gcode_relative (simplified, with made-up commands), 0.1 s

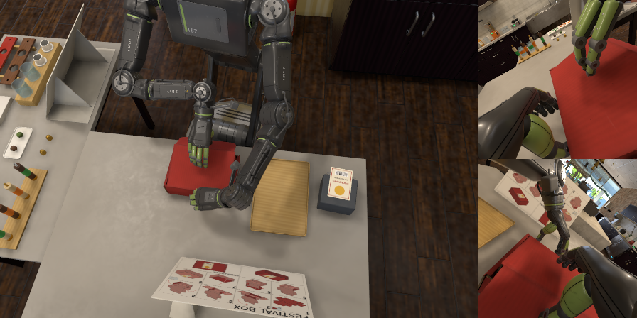R 425 90 900, 20 3 -98, 97 13 20, 90, tips 14 -6 124, 21 99 126, 4 98 125, -13 99 121, -27 98 106. L 561 135 838, -19 -12 -98, -22 97 -7, 61, tips 15 -9 125, 21 -85 126, 4 -85 125, -12 -85 122, -28 -87 109. Base. Camera 917 401 2011, -41 -16 -90, -29 96 -4

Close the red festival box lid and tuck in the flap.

T1 G91 G1 X0.0 Y0.0 Z0.0 A0.0 B0.0 C0.0 S85.3
T2 G91 G1 X0.0 Y0.0 Z0.0 A0.0 B0.0 C0.0 S61.4
